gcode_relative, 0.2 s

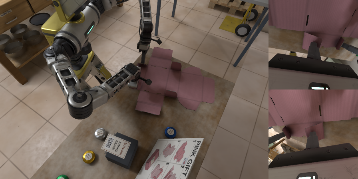R 382 -85 52, -1 41 -91, 2 -91 -41, 0. L 378 84 52, 1 -41 -91, 2 -91 41, 0. Base. Camera 552 -661 846, -17 54 -82, 96 27 -2

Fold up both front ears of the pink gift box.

T1 G91 G1 X-0.3 Y12.1 Z-15.8 A0.1 B-0.3 C-0.1 S0.0
T2 G91 G1 X-0.1 Y-12.2 Z-16.1 A-0.4 B0.2 C0.0 S0.0
